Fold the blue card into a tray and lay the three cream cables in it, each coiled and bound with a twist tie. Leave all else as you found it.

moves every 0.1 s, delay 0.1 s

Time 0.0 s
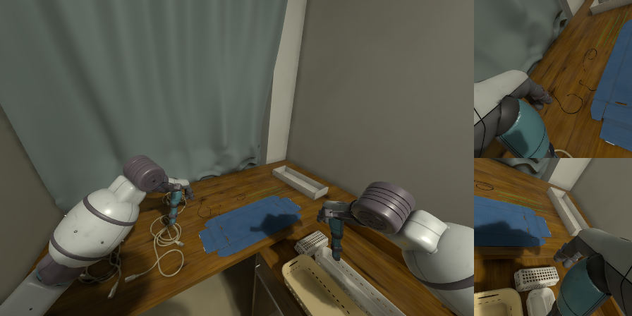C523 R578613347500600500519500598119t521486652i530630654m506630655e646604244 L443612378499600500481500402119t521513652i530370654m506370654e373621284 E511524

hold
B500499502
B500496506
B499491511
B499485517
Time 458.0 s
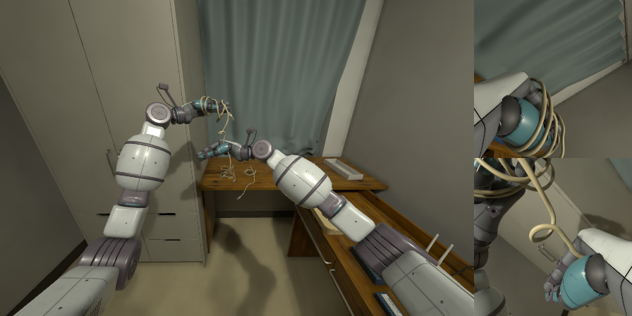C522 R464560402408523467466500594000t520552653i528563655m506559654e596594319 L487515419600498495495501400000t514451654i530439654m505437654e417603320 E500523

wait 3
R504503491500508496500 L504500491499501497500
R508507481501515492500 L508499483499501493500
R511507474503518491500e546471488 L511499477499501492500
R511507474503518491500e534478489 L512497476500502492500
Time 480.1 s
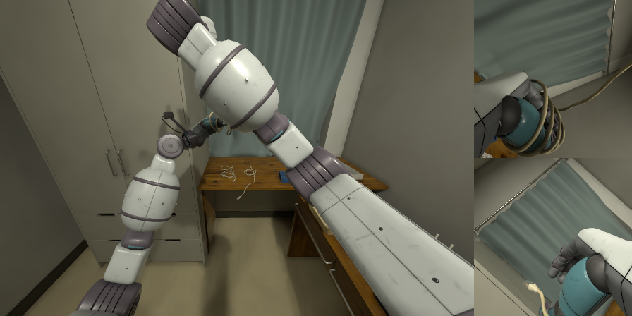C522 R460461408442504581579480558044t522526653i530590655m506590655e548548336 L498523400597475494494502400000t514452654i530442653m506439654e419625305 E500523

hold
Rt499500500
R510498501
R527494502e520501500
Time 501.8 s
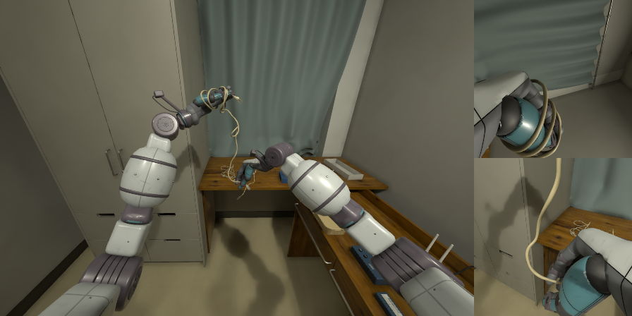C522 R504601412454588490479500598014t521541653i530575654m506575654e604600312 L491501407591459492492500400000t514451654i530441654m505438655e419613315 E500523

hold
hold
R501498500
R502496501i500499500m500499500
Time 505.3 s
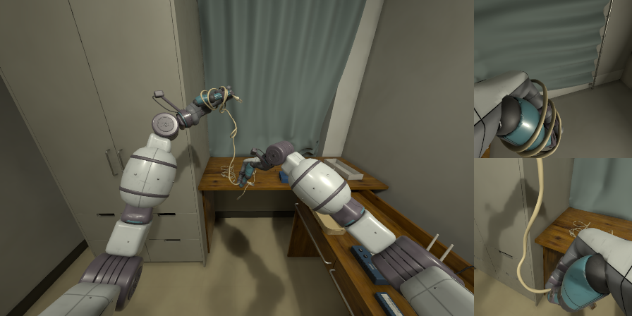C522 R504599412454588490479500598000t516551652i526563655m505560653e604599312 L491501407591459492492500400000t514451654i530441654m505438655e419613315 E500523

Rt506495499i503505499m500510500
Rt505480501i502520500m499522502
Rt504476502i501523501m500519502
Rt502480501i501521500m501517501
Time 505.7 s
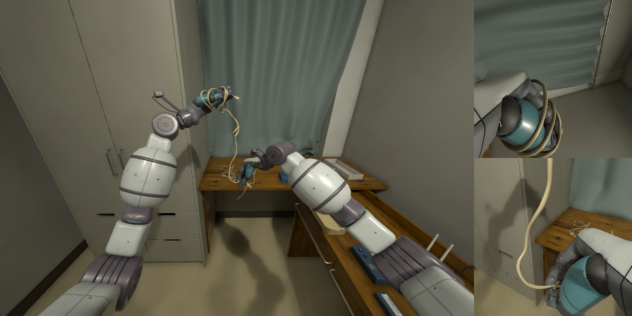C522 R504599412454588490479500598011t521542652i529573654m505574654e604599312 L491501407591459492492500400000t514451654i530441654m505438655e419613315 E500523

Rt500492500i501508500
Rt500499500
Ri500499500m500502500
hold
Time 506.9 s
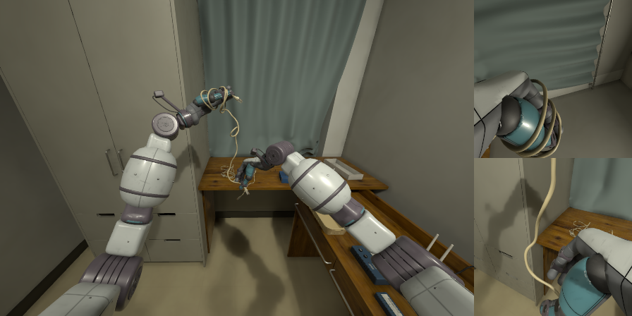C522 R504599412454588490479500598036t522530653i530586655m506586654e604599312 L491501407591459492492500400000t514451654i530441654m505438655e419613315 E500523

R501501500
R504502500499500502500
R507504501499501505500
R509505502499502507500
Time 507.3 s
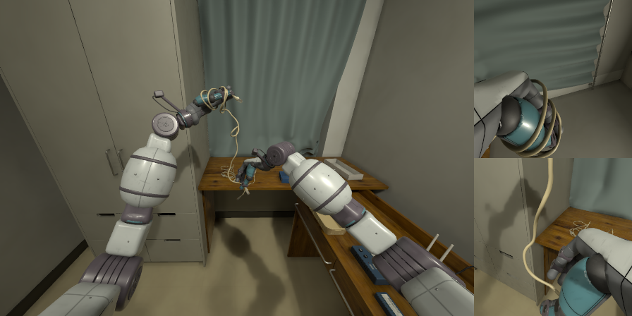C522 R505600412452587490479500598036t522530653i530586655m506586654e605599312 L491501407591459492492500400000t514451654i530441654m505438655e419613315 E500523

R509506502499502507500
R509505501498502507500
R509505501498502508500
R508506501499501507500
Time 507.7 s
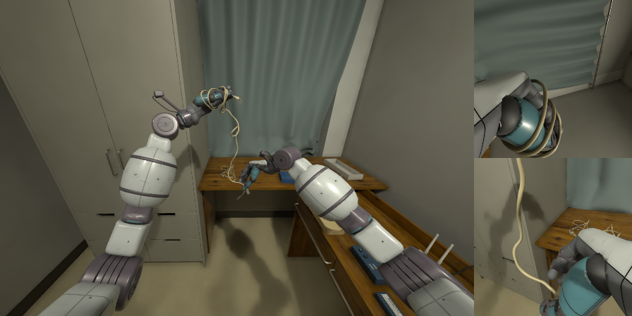C522 R508601413444582490482500598036t522530653i530586655m506586654e607603308 L491501407591459492492500400000t514451654i530441654m505438655e419613315 E500523

R508506502499501507500
R508506502499502507500
R509506501499502508500
R509506501499502507500
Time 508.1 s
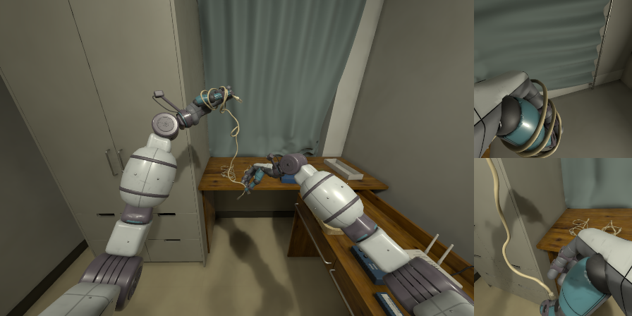C522 R512604414435575490484500599036t522530653i530586655m506586654e609608304 L491501407591459492492500400000t514451654i530441654m505438655e419613315 E500523

R508505501499502507500
R506503501499501505500
hold
hold
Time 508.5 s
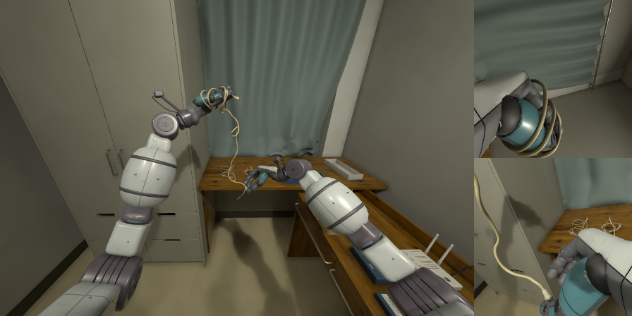C522 R514605414428569490486500599036t522530653i530586655m506586654e610612301 L491501407591459492492500400000t514451654i530441654m505438655e419613315 E500523

hold
R499502498496503503500
R498503497492506506500e502504496
R498504496490508508500
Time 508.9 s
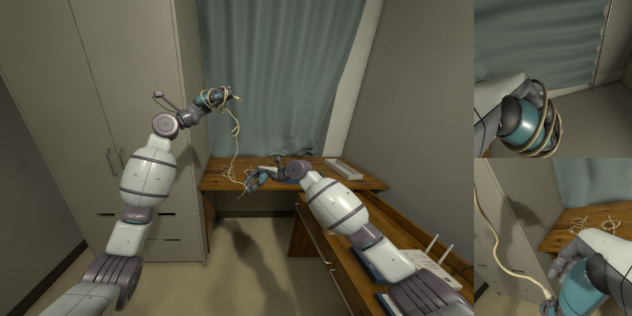C522 R514605414427568490488502599036t522530653i530586655m506586654e610612301 L491501407591459492492500400000t514451654i530441654m505438655e419613315 E500523

R499503496490508508500
R498503496490508509500
R498503496491508508500
R499503497494505505500
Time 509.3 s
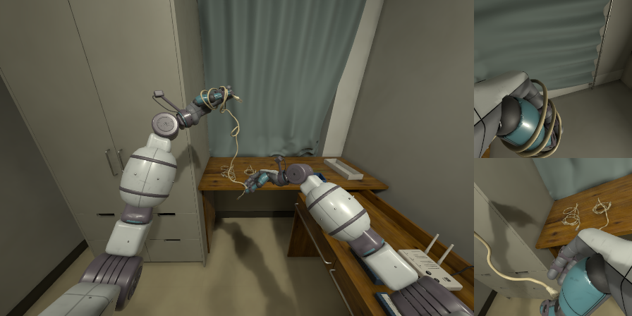C522 R513606412417555490499517599036t522530653i530586655m506586654e611615298 L491501407591459492492500400000t514451654i530441654m505438655e419613315 E500523

R500500499
hold
Rt500502500i500499500m500499500
Rt500505500i500495500m500495500
Rt500505500
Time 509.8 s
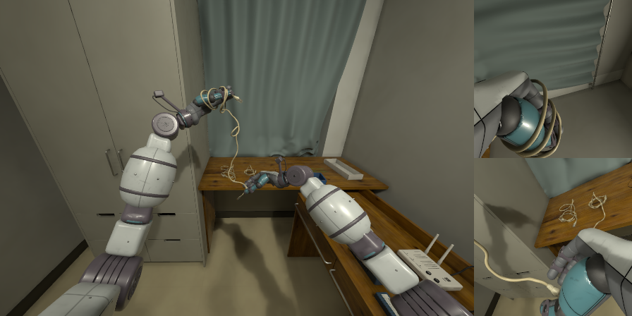C522 R513607411416553491502520598035t522531653i530586655m506586654e610617297 L491501407591459492492500400000t514451654i530441654m505438655e419613315 E500523

Rt500505500i500495500m500495500
Rt500504500i500495500m500495500
Rt500504500i500495500m500495500
Rt500504500i500495500m500495500
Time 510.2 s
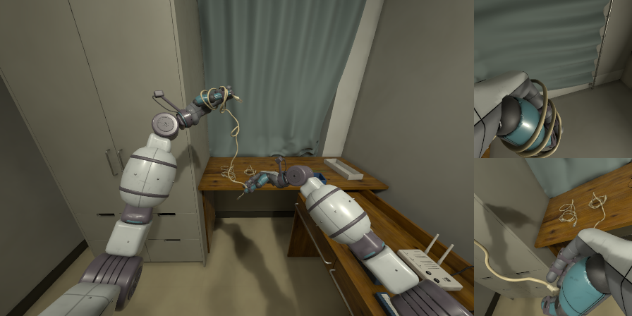C522 R513607411416553490502520598022t522537653i530579655m506579654e610617297 L491501407591459492492500400000t514451654i530441654m505438655e419613315 E500523

Rt500504500i500495500m500495500
Rt499504500i500495500m500495500
Rt499504500i500495500m500495500
Rt500505500i500495500m500495500
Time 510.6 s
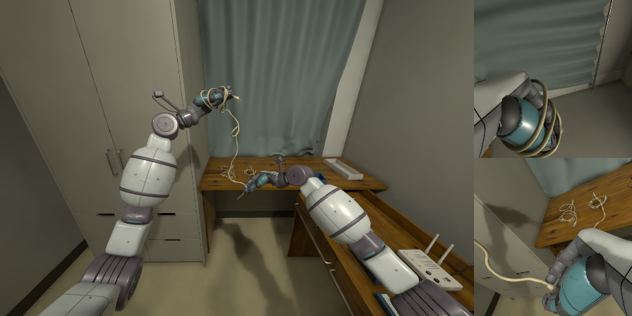C522 R513607411416553490502520598011t522541653i530573655m506573654e610617297 L491501407591459492492500400000t514451654i530441654m505438655e419613315 E500523

Rt500505500i500495500m500495500
Rt500505500i500494500m500495500
Rt500501500i500498500m500499500
Rt501509498i499494498m500497499
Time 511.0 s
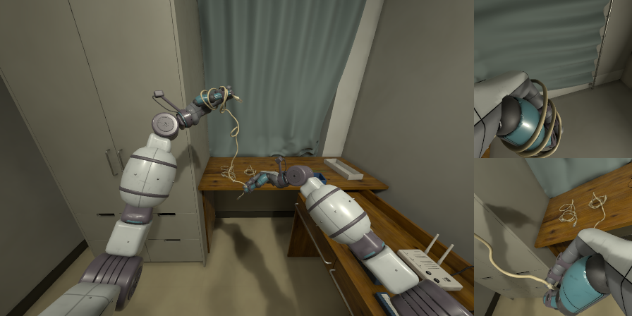C522 R513607411416553490502520598003t521544654i530568655m506568655e610617297 L491501407591459492492500400000t514451654i530441654m505438655e419613315 E500523

Rt501517494i499489495m500494497
Rt502522492i499486494m500492496
Ri500488495
hold
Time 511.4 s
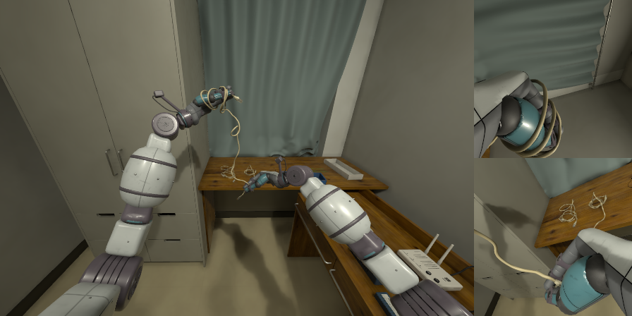C522 R513607411416553490502520598000t521550652i529564653m506565653e610617297 L491501407591459492492500400000t514451654i530441654m505438655e419613315 E500523

hold
Rt502514495m501498500
hold
hold
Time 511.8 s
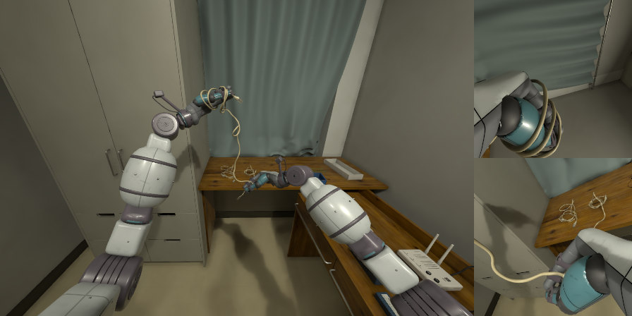C522 R513607411416553490502520598000t521552652i531564653m506562652e610617297 L491501407591459492492500400000t514451654i530441654m505438655e419613315 E500523

hold
hold
Rt501508497i499495498m499500500
Rt500500499i499500500m499503501
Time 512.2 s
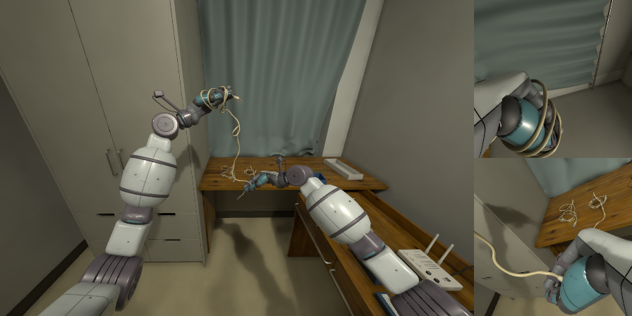C522 R513607411416553490502520598000t521552652i531564653m506562653e610617297 L491501407591459492492500400000t514451654i530441654m505438655e419613315 E500523

Rt501506498i499496499m500501500
Rt502513495i499491497m500498499
Rt502515495i500490496
Rt503515495i500489496
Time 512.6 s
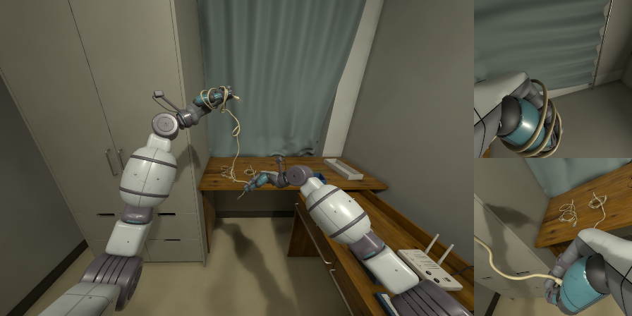C522 R513607411416553490502520598000t521551651i530564654m506563653e610617297 L491501407591459492492500400000t514451654i530441654m505438655e419613315 E500523

Rt503514495
Ri499490496
Rt503514495m501497499
hold
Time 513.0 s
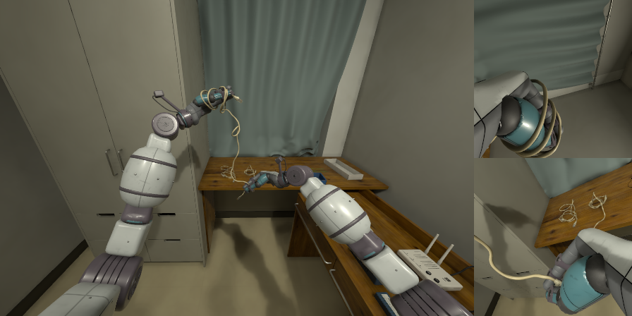C522 R513607411416553490502520598000t521552651i531564654m506562653e610617297 L491501407591459492492500400000t514451654i530441654m505438655e419613315 E500523

hold
Ri499489496
hold
hold
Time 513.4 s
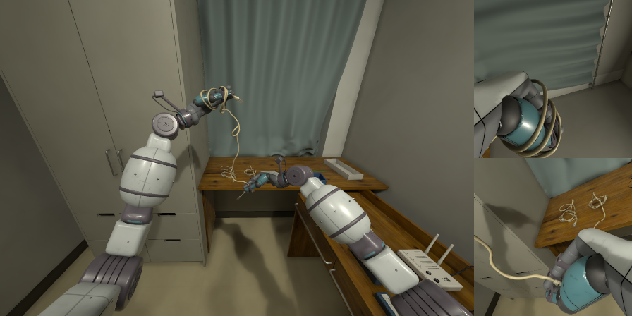C522 R513607411416553490502520598000t521552652i531564654m506562653e610617297 L491501407591459492492500400000t514451654i530441654m505438655e419613315 E500523

Rt502512496i499492496m500499499
Rt501501499i499502499m500507501
Rt501488501i499515501m499515502
Rt501484501i500516501m500512501
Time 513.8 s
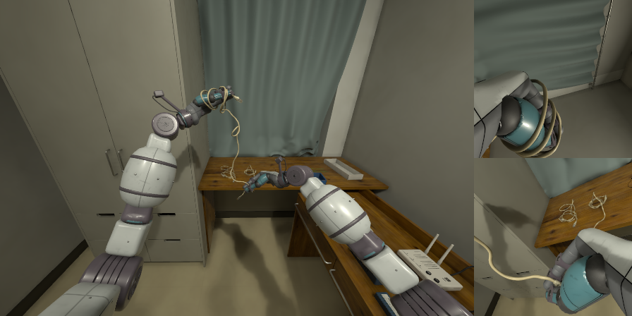C522 R513607411416553490502520598000t521552652i530566654m506565653e610617297 L491501407591459492492500400000t514451654i530441654m505438655e419613315 E500523

Ri500513501m500512501
Rt500492501i500505500
hold
hold
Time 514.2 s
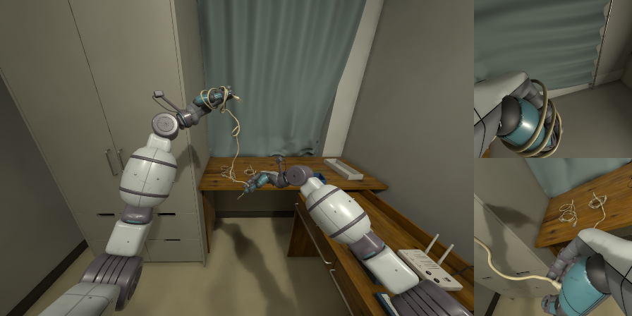C522 R513607411416553490502520598023t522536653i530580655m506580655e610617297 L491501407591459492492500400000t514451654i530441654m505438655e419613315 E500523

hold
hold
hold
hold
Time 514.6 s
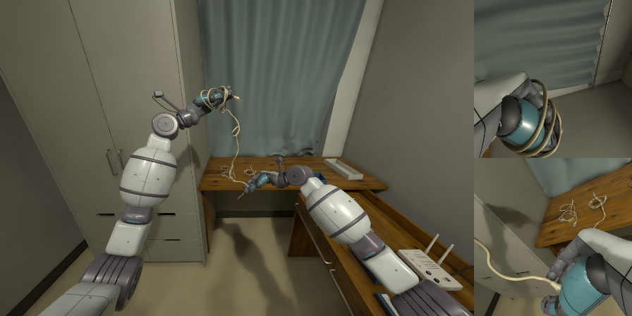C522 R513607411416553490502520598024t522536653i530580655m506580655e610617297 L491501407591459492492500400000t514451654i530441654m505438655e419613315 E500523

hold
hold
hold
hold
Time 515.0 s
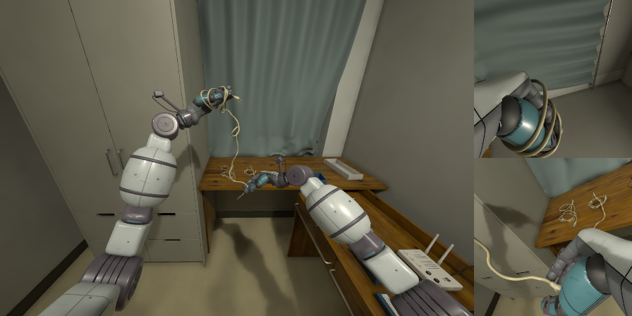C522 R513607411416553490502520598024t522536653i530580655m506580655e610617297 L491501407591459492492500400000t514451654i530441654m505438655e419613315 E500523

R501499500
hold
R501499500
R501500500
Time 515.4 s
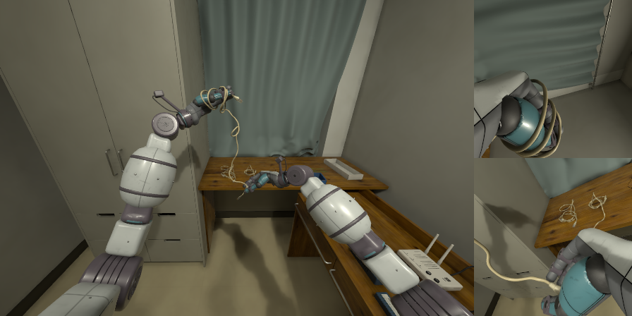C522 R513606411416553490502520598024t522536653i530580655m506580655e611617297 L491501407591459492492500400000t514451654i530441654m505438655e419613315 E500523

hold
R501499500
R501499500
R501499500
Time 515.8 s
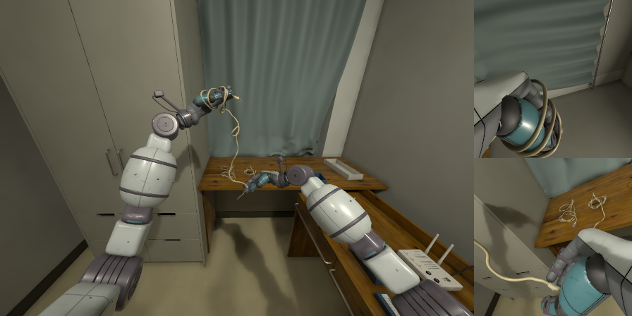C522 R513606412416553490502520598024t522536653i530580655m506580655e611617297 L491501407591459492492500400000t514451654i530441654m505438655e419613315 E500523

R501500500
hold
hold
hold
R500498501498501497500
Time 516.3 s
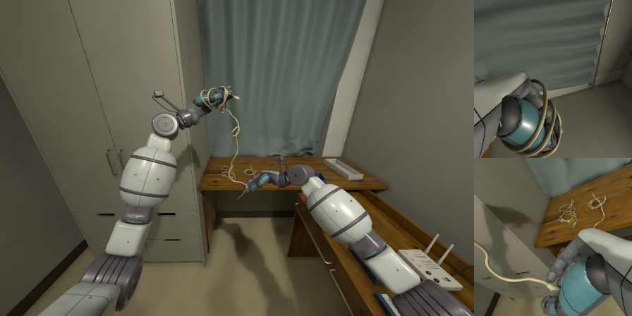C522 R514606412416553490502520598024t522536653i530580655m506580655e611616297 L491501407591459492492500400000t514451654i530441654m505438655e419613315 E500523

R500497501496501494500
R500496502496501493500
R500498501495502493500
R500498501495502493500
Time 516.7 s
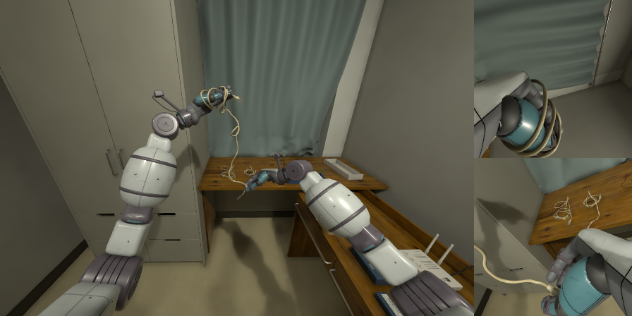C522 R514606412420559489505525597024t522536653i530580655m506580655e611613300 L491501407591459492492500400000t514451654i530441654m505438655e419613315 E500523

R500497501495501493500
R500498501
hold
hold
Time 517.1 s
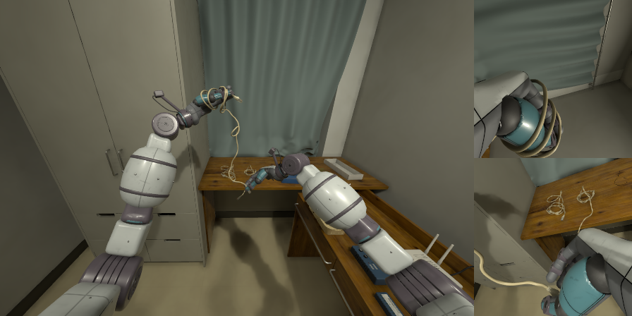C522 R514605412424563487508530595024t522536653i530580655m506580655e610608303 L491501407591459492492500400000t514451654i530441654m505438655e419613315 E500523

hold
hold
hold
hold
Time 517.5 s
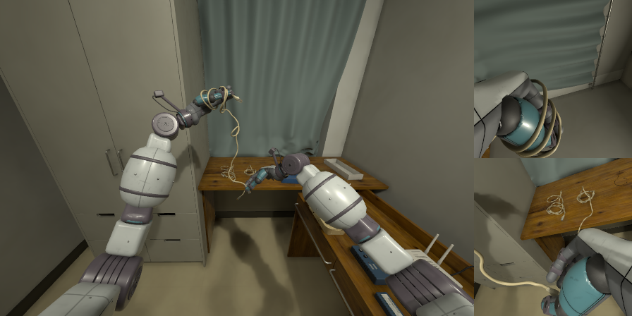C522 R514605412424563487508530595024t522536653i530580655m506580655e610608304 L491501407591459492492500400000t514451654i530441654m505438655e419613315 E500523

Rt500503500i500498500m500498500
Rt500506500i500494500m500494500
hold
Rt500505500i500494500m500494500
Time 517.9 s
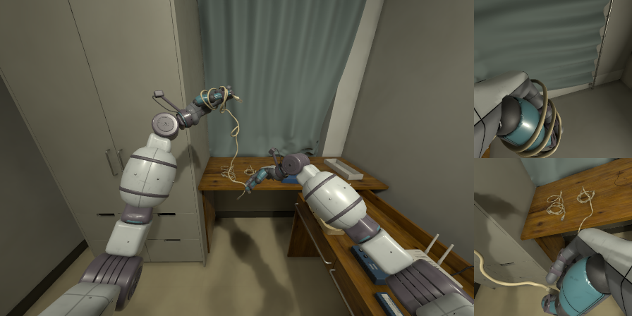C522 R514605412424563487508530595017t522539653i530576655m506577655e610608303 L491501407591459492492500400000t514451654i530441654m505438655e419613315 E500523

Rt500505500i500494500m500494500
Rt500505500i500494500m500494500
Rt499505500i500494500m500494500
Rt499500499i500493499m500499499
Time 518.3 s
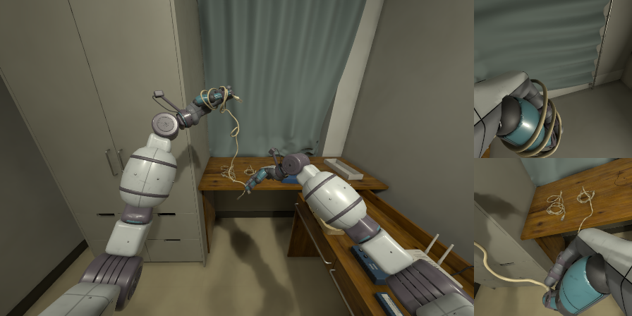C522 R514605412424563487508530595007t522544654i530570655m506571655e610608303 L491501407591459492492500400000t514451654i530441654m505438655e419613315 E500523

Rt500505498i500495498m500497498
Rt501513496i499492497m500494497
Rt501519495i499490496m500492497
Rt501515496i499492497m500494498
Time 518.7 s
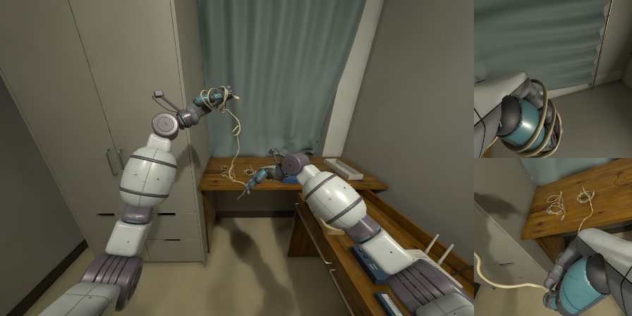C522 R514605412424563487508530595003t522544653i530567655m506569655e610608303 L491501407591459492492500400000t514451654i530441654m505438655e419613315 E500523

hold
hold
hold
hold
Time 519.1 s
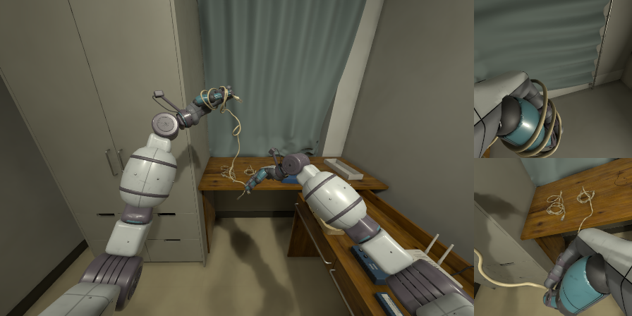C522 R514605412424563487508530595003t521545654i529567655m506569655e610608303 L491501407591459492492500400000t514451654i530441654m505438655e419613315 E500523

hold
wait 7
R504498500503497510500 L507488497500501498500
R507495500506493520500 L514475495500501496500
R512495501507491525500t501515496 L519469493500501496500t509480494i499508497
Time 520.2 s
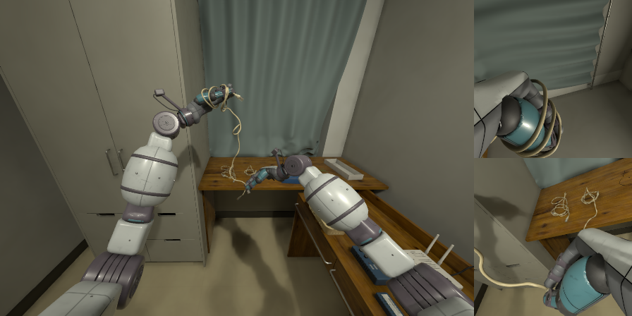C522 R515604412419557486503528596003t521545654i529567655m506569655e611610302 L493498407590457491491500400000t514451654i530441654m505438655e420612315 E500523

R512493501507491526500t502516495i500490496m501493497 L519469493500501496500t509482494i499507497e505483510
R510494502507491526500t502518494i500489496 L516470494500501495500e497481509
R507494503508491526500t502519494 L513472493500502495500e500483509
R506493510507494523500 L511478488500503496500
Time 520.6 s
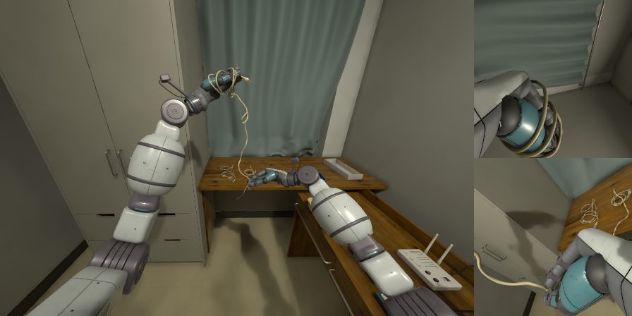C522 R518599413406527479482514597002t522545654i530566655m506569655e606621296 L499485404587452490489501401000t514453654i529442653m506439654e422605320 E500523

R506490518506498519500m500492497 L511484480501504497500
R506485530504503514500 L509494470502506499500i500506498
R504483539503507509500 L504505461503508501500
R502478548502511503500 L499514453504509503500t509478494i500507497m501504498
